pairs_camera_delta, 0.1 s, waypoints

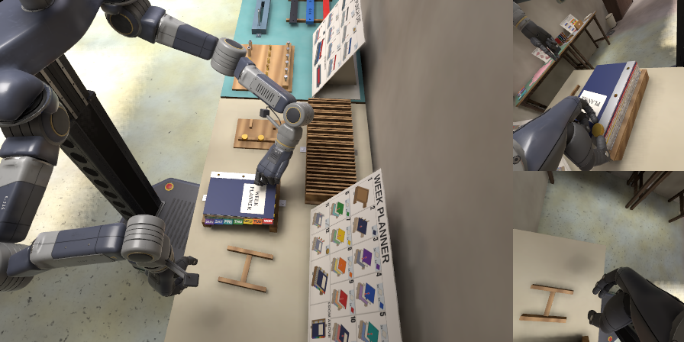R -160 237 775, 37 5 93, -46 88 14, 29, tips 14 25 124, 23 68 126, 7 69 125, -10 40 66, -22 39 59. L 39 24 1022, 5 54 84, 66 -65 38, 15, tips 18 -26 107, 17 -67 108, 7 -44 65, -10 -42 58, -22 -42 52. Base. Camera 956, -5 -55 -84

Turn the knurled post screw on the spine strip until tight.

R: position x=+0 y=-1 z=+0 rotation rx=+0.3 ry=-0.3 rz=-0.3 grip=-1 thumb thumb_x=+0 thumb_y=+0 thumb_z=+0 index index_x=+0 index_y=+0 index_z=+0 middle middle_x=-1 middle_y=+0 middle_z=+0 ring ring_x=+0 ring_y=+0 ring_z=-1 little little_x=+0 little_y=+0 little_z=+0 | L: position x=+1 y=-2 z=+2 rotation rx=-1.5 ry=-17.4 rz=-26.6 grip=+1 thumb thumb_x=+0 thumb_y=+0 thumb_z=+0 index index_x=+0 index_y=-1 index_z=-1 middle middle_x=+0 middle_y=+1 middle_z=+7 ring ring_x=+0 ring_y=+1 ring_z=+4 little little_x=+0 little_y=+3 little_z=+6 | base forward=+0 left=-1 turn_left=+0.0
